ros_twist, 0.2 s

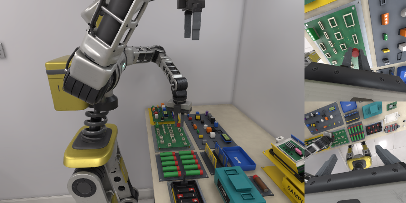R 339 -37 497, 0 0 -100, 0 -100 0, 110. L 346 192 63, 0 0 -100, 89 -45 0, 18. Base. Camera 197 -693 523, 2 94 -35, 100 -3 -3

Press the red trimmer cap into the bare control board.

right_twist: {linear: {x: 0.000, y: 0.000, z: 0.000}, angular: {x: 0.00, y: 0.00, z: 0.00}}
right_gripper: {position: 0.110}
left_twist: {linear: {x: -0.215, y: -0.107, z: -0.019}, angular: {x: -0.01, y: 0.02, z: 1.18}}
left_gripper: {position: 0.000}
cmd_vel: {linear: {x: 0.000, y: 0.000}, angular: {z: 0.00}}
